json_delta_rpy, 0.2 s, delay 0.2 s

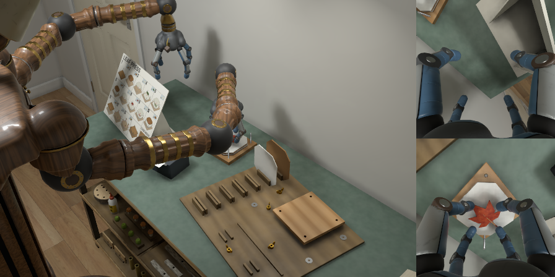R 820 -9 64, 0 0 -100, -9 100 0, 78, tips 0 -48 179, 46 0 179, 0 50 179, -47 0 178. L 822 338 237, 0 0 -100, -100 -6 0, 151, tips 0 85 179, 85 0 179, 0 -85 179, -85 0 179. Base. Camera -179 -1156 1193, 49 63 -60, 76 -64 -5

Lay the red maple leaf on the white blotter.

{"right": {"position": {"x": -0.1, "y": -0.7, "z": -1.8}, "grip": 0.39, "thumb": {"thumb_x": 0.0, "thumb_y": -2.1, "thumb_z": 0.6}, "index": {"index_x": 2.0, "index_y": 0.0, "index_z": 0.8}}}
